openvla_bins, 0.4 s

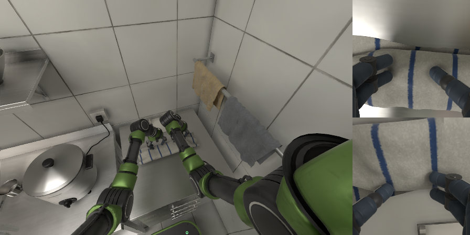R 23 136 951, -1 65 76, -94 25 -22, 45, tips 0 -32 146, 12 30 147, -12 31 147. L -121 175 916, -1 64 77, 94 -25 23, 46, tips 0 32 146, 12 -31 146, -12 -31 146. Base. Head -20 48. Camera 1115, 0 -67 -75

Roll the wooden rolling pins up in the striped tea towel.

126 123 132 128 128 128 92 128 128 128 128 128 128 128 128 128 126 123 132 128 128 128 92 128 128 128 128 128 128 128 128 128 128 128 128 128 128
